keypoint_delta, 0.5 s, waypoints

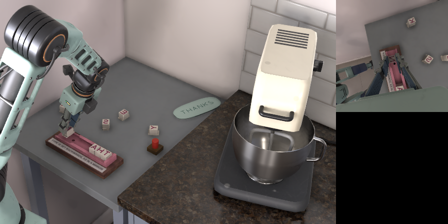R -266 976 1191, -34 91 25, 60 0 80, 25. Base. Camera 1903, 2 61 79, 100 -3 0

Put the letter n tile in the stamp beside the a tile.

R503513497508502507497501492 B500499500
